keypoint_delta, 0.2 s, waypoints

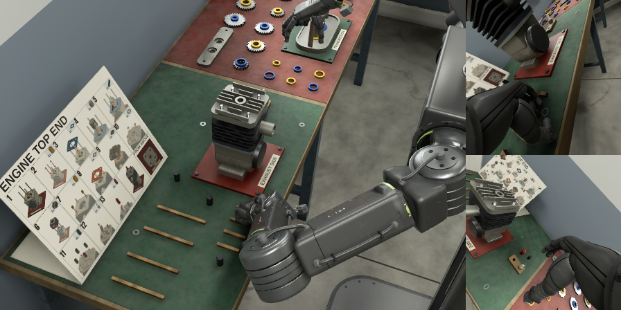R 186 889 1243, 1 100 0, -99 1 13, 74, tips 12 -4 105, 20 83 105, 5 83 106, -8 34 55, -18 33 50. L 60 1156 850, 0 100 0, 46 0 -89, 15, tips 14 -20 91, 14 -58 92, 5 -36 62, -8 -34 56, -18 -33 50. Base. Camera 1954, 0 73 68, 100 -1 0

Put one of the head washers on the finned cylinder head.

R500500500495501501504501500t500500500i500499500m499500500r500500500l500500500 L500500500497501506503501493t500495500i500505500m500500501r500500500l501500499 B500500500
